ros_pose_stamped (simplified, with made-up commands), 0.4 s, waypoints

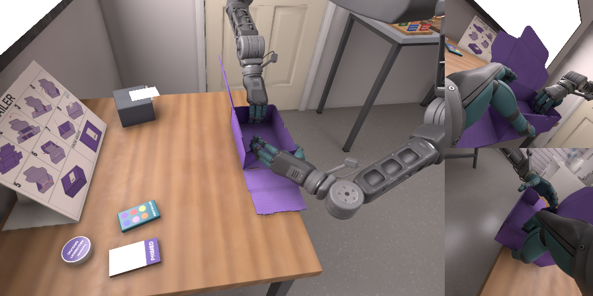R 383 63 755, -1 -1 -100, 20 98 -1, 12, tips 16 31 123, 21 57 124, 4 58 124, -12 64 122. L 412 239 799, -19 -96 -19, -93 24 -29, 96, tips 15 18 120, 21 -112 121, 6 -113 121, -6 -113 119. Base. Camera 742 674 1275, -26 -67 -69, -94 34 2
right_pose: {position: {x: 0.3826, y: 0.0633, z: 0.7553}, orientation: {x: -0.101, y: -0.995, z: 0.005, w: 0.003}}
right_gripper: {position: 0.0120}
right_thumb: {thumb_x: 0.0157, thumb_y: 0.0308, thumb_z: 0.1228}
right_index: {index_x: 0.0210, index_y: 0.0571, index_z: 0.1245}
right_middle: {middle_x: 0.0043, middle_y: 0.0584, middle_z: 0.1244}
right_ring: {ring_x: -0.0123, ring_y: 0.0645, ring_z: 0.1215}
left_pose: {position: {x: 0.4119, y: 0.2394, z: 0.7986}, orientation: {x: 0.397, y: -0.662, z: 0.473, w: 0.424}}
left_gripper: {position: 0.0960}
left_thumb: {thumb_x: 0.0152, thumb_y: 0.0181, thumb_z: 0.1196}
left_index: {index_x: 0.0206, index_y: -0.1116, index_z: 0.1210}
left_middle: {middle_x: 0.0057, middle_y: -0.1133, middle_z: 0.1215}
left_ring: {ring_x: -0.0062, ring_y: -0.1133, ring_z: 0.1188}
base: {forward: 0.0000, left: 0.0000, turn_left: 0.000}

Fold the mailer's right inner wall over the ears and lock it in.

right_pose: {position: {x: 0.3817, y: 0.0619, z: 0.7551}, orientation: {x: -0.101, y: -0.995, z: 0.006, w: 0.003}}
right_gripper: {position: 0.0000}
right_thumb: {thumb_x: 0.0167, thumb_y: 0.0419, thumb_z: 0.1198}
right_index: {index_x: 0.0201, index_y: 0.0460, index_z: 0.1217}
right_middle: {middle_x: 0.0043, middle_y: 0.0519, middle_z: 0.1230}
right_ring: {ring_x: -0.0123, ring_y: 0.0622, ring_z: 0.1210}
left_pose: {position: {x: 0.4110, y: 0.2382, z: 0.7986}, orientation: {x: 0.397, y: -0.662, z: 0.473, w: 0.424}}
left_thumb: {thumb_x: 0.0148, thumb_y: 0.0179, thumb_z: 0.1197}
left_index: {index_x: 0.0206, index_y: -0.1109, index_z: 0.1206}
left_middle: {middle_x: 0.0040, middle_y: -0.1135, middle_z: 0.1207}
left_ring: {ring_x: -0.0124, ring_y: -0.1075, ring_z: 0.1214}
base: {forward: -0.0002, left: 0.0000, turn_left: 0.000}
